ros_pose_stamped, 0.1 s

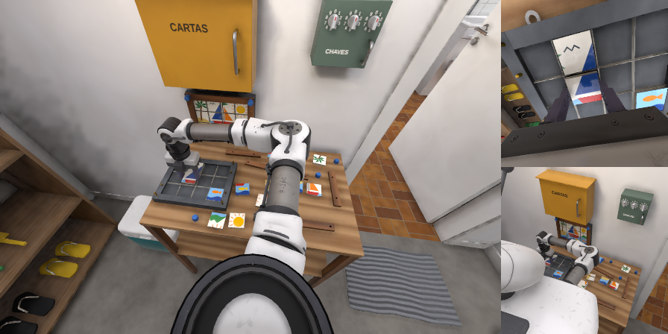R 705 250 41, 0 0 -100, -13 -99 0, 53. Base. Camera 248 1 631, 65 1 -76, 2 -100 0
pose: {position: {x: 0.7052, y: 0.2499, z: 0.0407}, orientation: {x: -0.998, y: 0.064, z: 0.001, w: 0.001}}
gripper: {position: 0.0529}
base: {forward: 0.0000, left: 0.0000, turn_left: 0.000}

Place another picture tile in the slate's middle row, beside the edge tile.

pose: {position: {x: 0.7050, y: 0.2498, z: 0.0388}, orientation: {x: -0.998, y: 0.064, z: 0.001, w: 0.000}}
gripper: {position: 0.0432}
